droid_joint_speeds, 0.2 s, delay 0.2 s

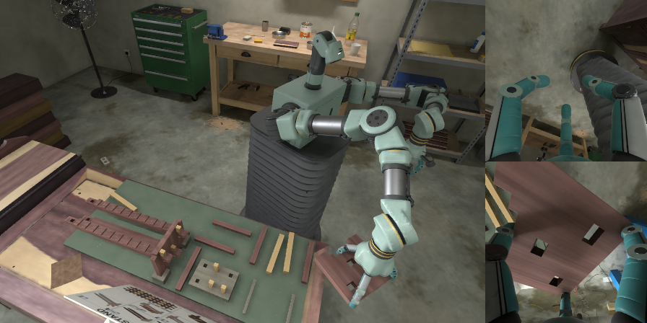R joints 119 -5 127 81 -105 -77 -20, 536 -412 227, 0 1 -100, 96 -26 0, 142, tips 0 -83 145, 75 43 143, -76 43 142. L joints 95 33 -85 115 -122 118 -47, 434 121 230, 0 0 -100, 0 -100 0, 59, tips 0 38 147, 33 -19 147, -33 -19 147. Torso joints 333. Base. Camera 535 -906 969, -52 53 -67, 70 72 3

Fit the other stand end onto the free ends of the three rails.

[0.03, 0.00, -0.01, 0.07, 0.01, 0.02, -0.07, 0.01, 0.000, 0.000, 0.000, 0.000, 0.000, 0.000, 0.000, 0.000, 0.000, 0.01, -0.01, 0.02, 0.06, 0.00, 0.02, 0.06, 0.58, 0.000, 0.000, 0.000, 0.000, 0.000, 0.000, 0.000, 0.000, 0.000, 0.000, -0.053, -0.041, -0.08]
